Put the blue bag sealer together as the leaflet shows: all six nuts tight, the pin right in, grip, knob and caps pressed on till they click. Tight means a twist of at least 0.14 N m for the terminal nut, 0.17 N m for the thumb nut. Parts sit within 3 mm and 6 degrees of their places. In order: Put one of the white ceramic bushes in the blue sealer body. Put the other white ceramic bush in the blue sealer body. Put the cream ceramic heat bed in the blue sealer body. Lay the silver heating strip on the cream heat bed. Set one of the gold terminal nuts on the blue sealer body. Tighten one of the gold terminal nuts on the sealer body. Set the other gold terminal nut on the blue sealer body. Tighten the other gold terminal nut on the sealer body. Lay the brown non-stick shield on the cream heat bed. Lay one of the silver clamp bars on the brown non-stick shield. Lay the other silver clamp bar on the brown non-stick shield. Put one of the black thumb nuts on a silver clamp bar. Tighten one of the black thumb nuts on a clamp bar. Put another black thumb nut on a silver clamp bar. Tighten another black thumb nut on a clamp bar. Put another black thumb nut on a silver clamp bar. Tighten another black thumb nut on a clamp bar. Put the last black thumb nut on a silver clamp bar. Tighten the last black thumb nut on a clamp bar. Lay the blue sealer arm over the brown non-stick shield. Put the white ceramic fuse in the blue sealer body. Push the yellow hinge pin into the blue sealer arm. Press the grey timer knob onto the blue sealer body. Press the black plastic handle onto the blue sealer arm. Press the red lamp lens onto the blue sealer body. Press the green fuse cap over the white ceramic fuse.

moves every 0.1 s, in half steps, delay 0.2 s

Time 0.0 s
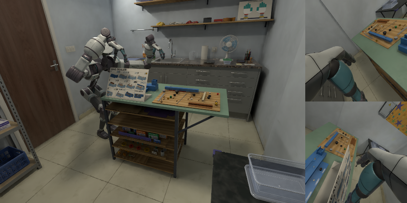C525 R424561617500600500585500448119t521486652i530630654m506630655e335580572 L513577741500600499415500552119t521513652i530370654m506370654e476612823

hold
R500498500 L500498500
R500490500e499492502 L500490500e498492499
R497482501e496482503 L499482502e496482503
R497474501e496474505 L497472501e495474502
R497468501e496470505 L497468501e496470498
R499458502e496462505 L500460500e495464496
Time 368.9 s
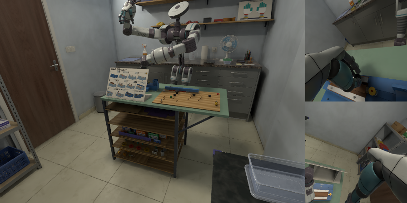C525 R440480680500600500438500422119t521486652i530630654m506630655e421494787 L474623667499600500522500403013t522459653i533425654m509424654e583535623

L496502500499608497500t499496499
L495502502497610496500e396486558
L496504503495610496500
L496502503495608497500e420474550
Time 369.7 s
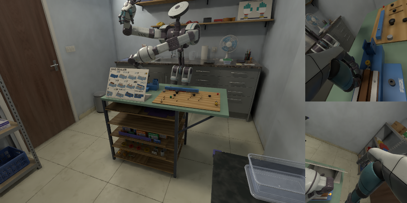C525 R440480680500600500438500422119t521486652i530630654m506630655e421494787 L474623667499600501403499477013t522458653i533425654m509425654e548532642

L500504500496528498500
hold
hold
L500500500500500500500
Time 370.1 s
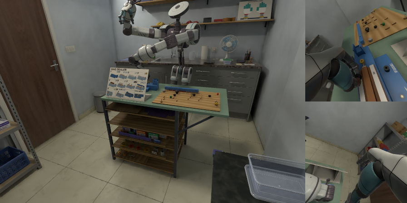C525 R440480680500600500438500422119t521486652i530630654m506630655e421494787 L474623668500600500401500513012t522458652i533425654m509426654e543528645

hold
hold
Li500502500
hold
L500502500500492500500t499498500i500501500
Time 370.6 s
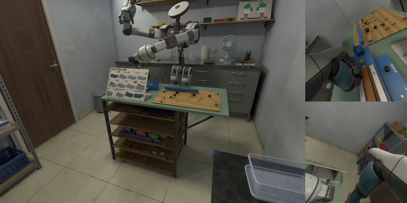C525 R440480680500600500438500422119t521486652i530630654m506630655e421494787 L474623668500600500401500513012t521458652i533425654m509426654e543528645

L499504497499474502500t500499500i500500499
L499506497500452504500t500501500i500499500m500499500
L501506498500430504500i500498500e526524484
L501504498500410504500t501502500m500499500
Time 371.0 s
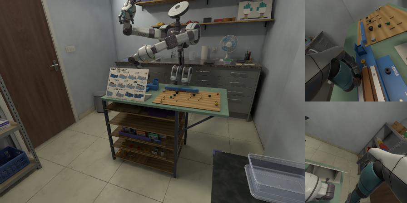C525 R440480680500600500438500422119t521486652i530630654m506630655e421494787 L473623667499600500400499500012t521458653i533425654m509425654e544529645

L501504498497398505500t501502500i500498500m500498500e553524464
L503504499497392505500t501504500i500497500m500497500e567520455
L502500501497392505500i499497500m500497500
L502500501497390505500t501502500e589510450
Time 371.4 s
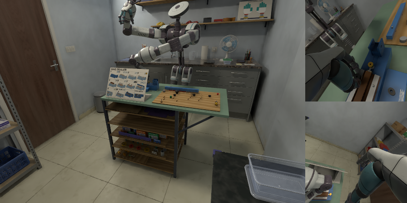C525 R440480680500600500438500422119t521486652i530630654m506630655e421494787 L474624667497600496421495439017t521460653i534423654m509423654e551534640

L502500501497390505500t501500500
L500500500497396505500t500501500i501500500e588492456
L502502501497410505500i501500500
L500500500498434504500
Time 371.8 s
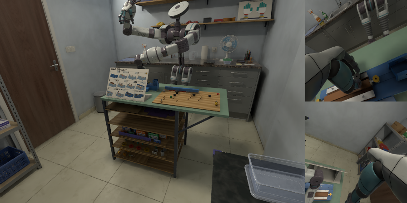C525 R440480680500600500438500422119t521486652i530630654m506630655e421494787 L474624667500600490489490401022t522463653i533420654m509420654e568536630

L502502501501466503500i500499500m500499500
Lt500501501
L498500499
hold
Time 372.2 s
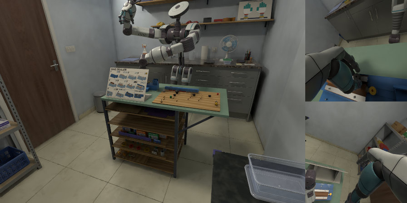C525 R440480680500600500438500422119t521486652i530630654m506630655e421494788 L474624667503599489528489405023t522463653i534420654m509420654e578534625

hold
Lt500498500i500501500m500501500
Lt500495500i500504500m500504500
Lt500494500
Lt500495500i500504500m500505500
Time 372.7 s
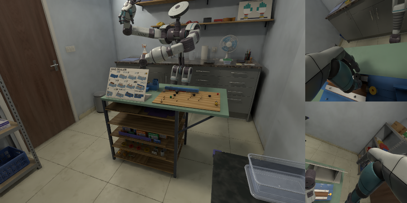C525 R440480680500600500438500422119t521486652i530630654m506630655e421494787 L474624667503599490528489405023t522463653i533420654m509420654e579534625

Lt500500499i500499500m500501500
Lt501489496i499504498m500504498
Lt502477492i498510497m499509496
Lt502474491i498512496m499511495
Lt502477493i499510497m499510496
L499500502500510500500t502475491i499512496m500511495
L499502502500524500500t503473490i498513496m500512495e481502506
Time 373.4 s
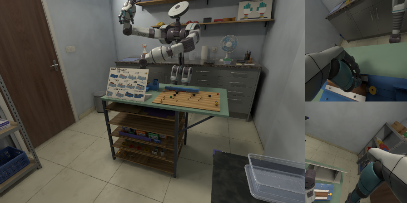C525 R440480680500600500438500422119t521486652i530630654m506630655e421494787 L474624667503599489528489405014t522458653i533424654m509424654e579534625

L499502502501542498500t503472489i497514495m499513494
L501502503501558498500m499513494e457506519
L499502502501574498500t502472489
L499502502501584498500e433500532
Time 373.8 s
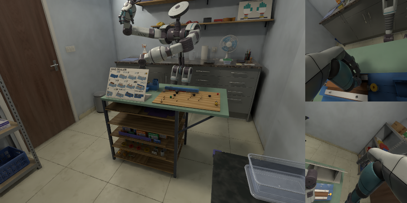C525 R440480680500600500438500422119t521486652i530630654m506630655e421494787 L474624667501599489512489401013t522457653i534425654m509424654e576535626

L499502502501590498500
L499502502499592497500e433490536
L499502502499584497500
L501502503499568497500e455486527
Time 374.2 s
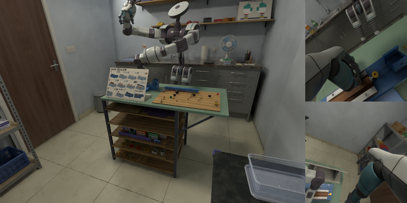C525 R440480680500600500438500422119t521486652i530630654m506630655e421494787 L474624667494599491455489411012t523457652i533424654m508424654e564535632

L501502503499542497500
Lt499473489i498514495
hold
hold
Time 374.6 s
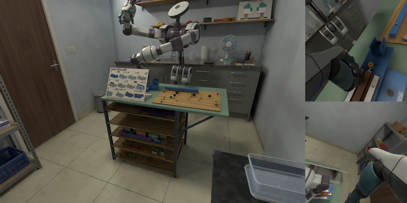C525 R440480680500600500438500422119t521486652i530630654m506630655e421494787 L473624667491599494419489443012t524457652i533424654m508425654e555532637

L502502501501518498500
L502500501501536498500
L502500501501544498500
L502502501501544498500e481486511
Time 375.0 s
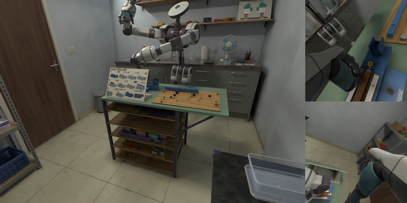C525 R440480680500600500438500422119t521486652i530630654m506630655e421494787 L473624667490599494416489447012t524457652i534424654m508425654e554532638

L502502501501530498500t498474490
hold
hold
hold
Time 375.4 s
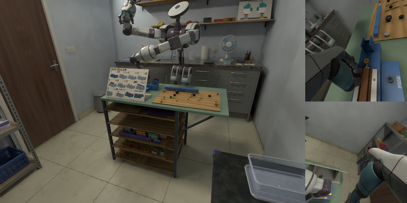C525 R440480680500600500438500422119t521486652i530630654m506630655e421494787 L473624667489599497405489473012t524457652i534423654m508425654e551530639

L500500500500500500500
Lt497474490i498515495
hold
hold
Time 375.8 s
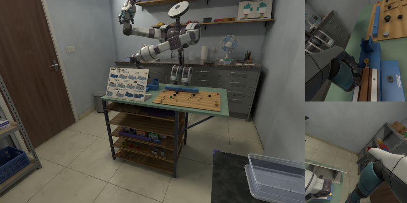C525 R440480680500600500438500422119t521486652i530630654m506630655e421494787 L473624667489599497404488473012t524456652i534423654m508425654e551530639

L500500500500500500500
Lt500479492m500514493
Lt505483493m500513494
Lt505481492m500513494
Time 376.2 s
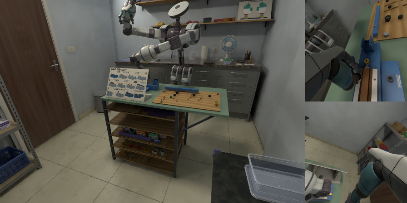C525 R440480680500600500438500422119t521486652i530630654m506630655e421494787 L473624668488599496405487473003t519447649i535424654m508425654e551530639

hold
Lt504485494i497513496m500511495
Lt503498499i498505498m500504497
Lt502512503i499498500m500497500
Lt501516503i499496500m500494500
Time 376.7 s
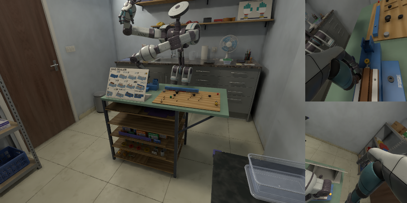C525 R440480680500600500438500422119t521486652i530630654m506630655e421494787 L473624668488599497405488473003t520448650i535424654m509425654e551530639

Lt501519504m500493501
Lt501519504i500498500
Lt501508501m500499500
Lt500499500m500501500
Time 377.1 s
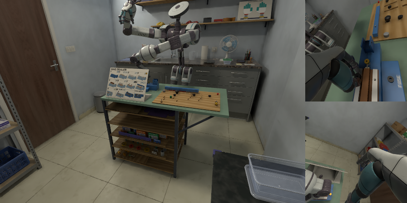C525 R440480680500600500438500422119t521486652i530630654m506630655e421494787 L473624668488599497405488473020t521461652i534420654m509420654e551530639

hold
Li500501500
Lt500498500
hold
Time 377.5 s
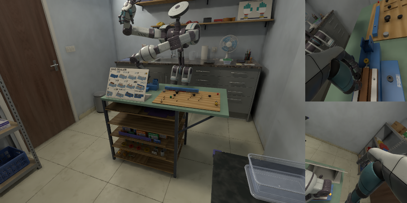C525 R440480680500600500438500422119t521486652i530630654m506630655e421494787 L473624667489599497404488473027t522466653i534419655m509419654e551530639

hold
hold
hold
Le502514501
